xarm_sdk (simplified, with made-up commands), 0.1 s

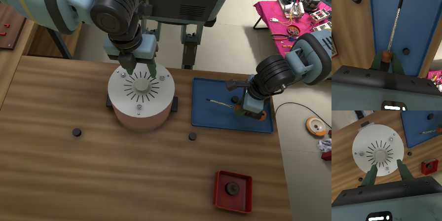R 394 -85 236, -2 20 -98, 16 97 20, 56. L 407 241 87, 3 -5 -100, -97 23 -4, 26. Base. Camera 718 -31 730, -40 4 -92, -7 100 7
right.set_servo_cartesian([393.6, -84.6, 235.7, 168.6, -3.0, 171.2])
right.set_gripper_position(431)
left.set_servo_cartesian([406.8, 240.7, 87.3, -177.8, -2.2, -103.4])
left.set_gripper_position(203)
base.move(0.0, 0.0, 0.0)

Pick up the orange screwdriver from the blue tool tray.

right.set_servo_cartesian([400.6, -81.9, 262.3, 164.2, -9.1, 155.1])
left.set_servo_cartesian([408.6, 221.5, 103.2, -174.9, -4.4, -117.1])
left.set_gripper_position(90)
base.move(0.0, -0.2, 0.0)
